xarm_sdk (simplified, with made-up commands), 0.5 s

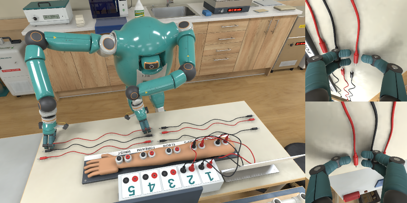R 357 -626 5, 17 -26 -95, 97 -14 22, 21, tips 0 -20 129, 12 18 131, -12 19 131. L 435 -143 5, 25 18 -95, -96 16 -22, 21, tips 0 20 129, 12 -18 130, -12 -19 130. Base. Camera 1050 -325 780, -70 25 -67, 35 94 -1
right.set_servo_cartesian([356.5, -625.6, 5.2, 167.2, 12.8, 78.6])
right.set_gripper_position(145)
right.move_thumb(0.0, -20.1, 129.4)
right.move_index(11.5, 18.4, 130.6)
right.move_middle(-11.5, 18.7, 131.0)
left.set_servo_cartesian([434.6, -143.3, 5.0, -167.0, 12.2, -96.4])
left.set_gripper_position(141)
left.move_thumb(0.0, 19.6, 129.2)
left.move_index(11.5, -18.4, 130.4)
left.move_middle(-11.5, -18.5, 130.3)
base.move(0.0, 0.0, 0.0)

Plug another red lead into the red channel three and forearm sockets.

right.set_servo_cartesian([356.7, -626.4, 1.8, 167.2, 12.8, 78.6])
right.set_gripper_position(84)
right.move_thumb(0.0, -15.0, 129.4)
right.move_index(11.5, 13.3, 130.6)
right.move_middle(-11.5, 13.7, 131.0)
left.set_servo_cartesian([434.8, -142.2, 0.2, -167.0, 12.2, -96.4])
left.set_gripper_position(85)
left.move_thumb(0.0, 15.3, 129.4)
left.move_index(11.5, -13.4, 130.4)
left.move_middle(-11.5, -13.5, 130.3)
base.move(0.2, 0.0, 0.0)
